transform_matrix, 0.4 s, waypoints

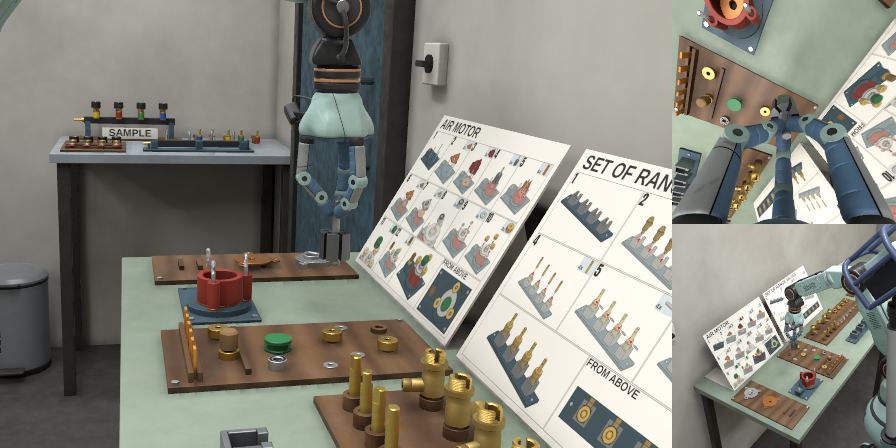R 501 -68 161, 3 0 -100, 100 -6 3, 3, tips 0 -8 145, 10 5 146, -9 4 146. Base. Camera 225 -1052 364, 27 94 -22, 96 -26 4
matrix: 0.055 0.998 0.030 0.501 0.998 -0.055 0.001 -0.068 0.002 0.030 -1.000 0.161; gripper: 0.003; thumb: 0.000 -0.008 0.145; index: 0.010 0.005 0.146; middle: -0.009 0.004 0.146
base: 0.000 0.000 0.000

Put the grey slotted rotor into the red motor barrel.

matrix: 0.157 0.986 0.058 0.368 0.988 -0.157 0.000 0.024 0.009 0.057 -0.998 0.151; gripper: 0.014; thumb: 0.000 0.011 0.134; index: -0.015 -0.008 0.127; middle: 0.016 -0.007 0.128
